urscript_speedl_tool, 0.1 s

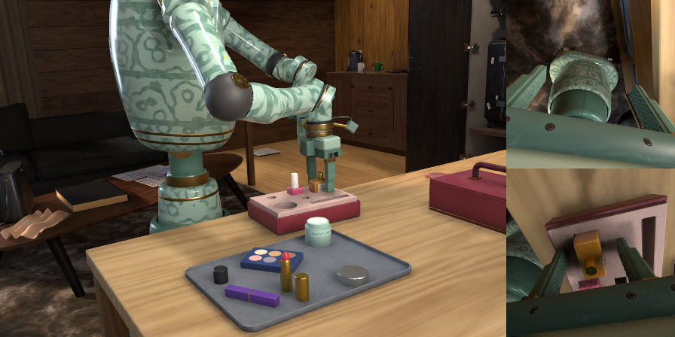R 148 329 1152, 1 100 0, 44 -1 -90, 65. L 134 280 1421, 0 100 0, 2 0 -100, 110. Base. Camera 394, -1 24 97, 100 5 0

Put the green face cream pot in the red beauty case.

speedl(in_tool([-0.002, 0.003, -0.075, 0.00, 0.00, 0.00]), a=5) # right
rq_move(103) # right
speedl(in_tool([0.000, 0.000, 0.000, 0.00, 0.00, 0.00]), a=5) # left
rq_move(0) # left
set_base([0.000, 0.000, 0.00])
